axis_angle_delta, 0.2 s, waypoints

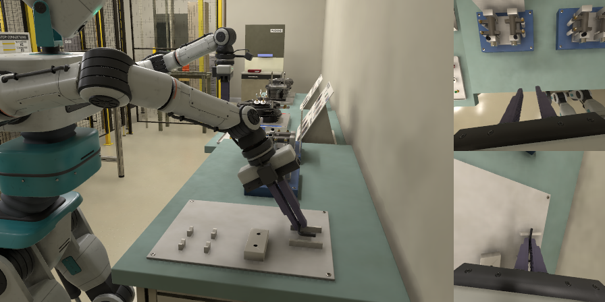R 692 -164 887, 50 -6 -86, 86 -9 51, 5. L 470 420 1027, 0 0 -100, 0 -100 0, 34. Base. Camera 604 -969 1282, -9 96 -28, 100 9 0

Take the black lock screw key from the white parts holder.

right position: -0.2 0.8 2.8; rotation: -0.34 -0.01 0.94 7.8; gripper: 0.0
left position: 0.0 0.0 0.0
base: 0.0 0.0 0.0
